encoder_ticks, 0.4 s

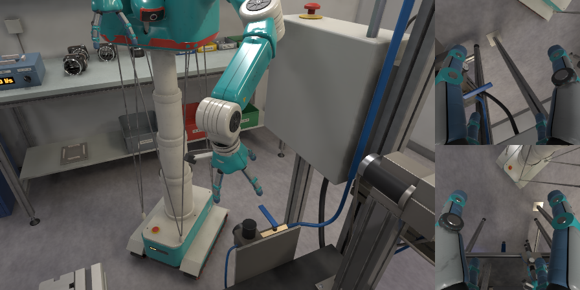R joints 90 19 -65 110 93 -98 19, 289 23 1233, 0 0 -100, 0 100 0, 126, tips 0 -73 123, 72 0 123, 0 72 123, -72 0 123. L joints 59 51 -83 49 95 -83 78, 460 468 974, -35 7 -93, -34 -94 6, 126, tips 0 73 123, 73 0 123, 0 -71 124, -73 0 123. Torso joints 666. Camera 975 629 1418, -78 -31 -54, -37 93 0
3067,2262,1312,3303,3105,938,2262,126,0,-73,123,72,0,123,0,72,123,-72,0,123,2725,2627,1100,2608,3128,1107,2936,126,0,73,123,73,0,123,0,-71,124,-73,0,123,666

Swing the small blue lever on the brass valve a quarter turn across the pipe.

3068,2261,1312,3302,3106,937,2262,126,0,-73,123,72,0,123,0,72,123,-72,0,123,2812,2591,1087,2608,3156,1041,2986,126,0,73,123,73,0,123,0,-72,123,-73,0,123,666
